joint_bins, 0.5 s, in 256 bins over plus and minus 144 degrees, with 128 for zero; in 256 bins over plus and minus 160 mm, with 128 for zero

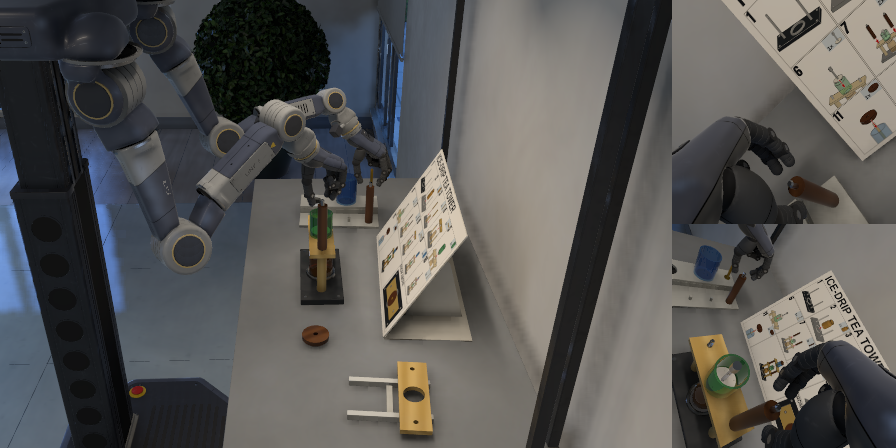R joints 10 23 -41 107 18 -86 -1, 445 -5 263, 0 -1 -100, 77 64 0, 35, tips 15 22 124, 23 72 126, 6 71 125, -10 40 66, -21 39 60. L joints 9 30 18 66 14 -65 -40, 591 323 139, 0 0 -100, -98 18 0, 35, tips 15 -22 125, 24 -72 125, 6 -72 125, -10 -40 66, -22 -39 59. Torso joints 673. Base. Camera 384 -1288 939, 6 86 -50, 100 -6 2

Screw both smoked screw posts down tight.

129 124 128 125 126 133 125 93 128 128 128 128 128 128 128 128 128 128 128 128 128 128 128 128 128 128 123 129 133 126 92 128 128 128 128 128 128 128 128 128 128 128 128 128 128 128 128 128 128 128
